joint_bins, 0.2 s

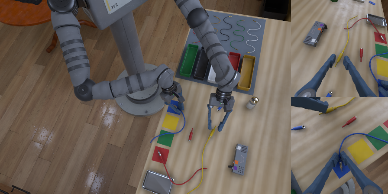R joints 59 26 -79 97 69 -93 -90, 586 -65 19, 40 5 -92, 14 -99 0, 8. L joints 55 3 -37 47 69 -70 169, 765 -3 49, 40 -48 -78, -77 -64 0, 28. Camera 867 -335 1057, -39 15 -91, 60 79 -12

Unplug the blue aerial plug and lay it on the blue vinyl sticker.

128 128 128 128 128 128 128 45 127 128 127 131 126 129 131 57
